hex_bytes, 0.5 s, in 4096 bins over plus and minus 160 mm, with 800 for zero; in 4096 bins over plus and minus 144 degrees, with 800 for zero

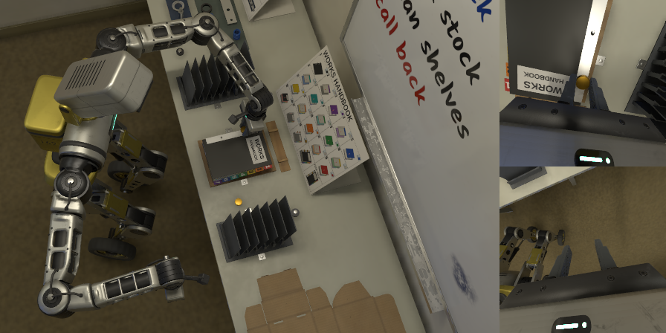R -110 1669 249, 0 100 0, 19 0 -98, 44. L 96 1836 815, -20 98 -6, -28 0 96, 24. Base. Camera 1916, 6 94 35, 100 -6 0

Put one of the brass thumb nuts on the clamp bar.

80080080080080080098D80D80A80485880667AFFB800800800
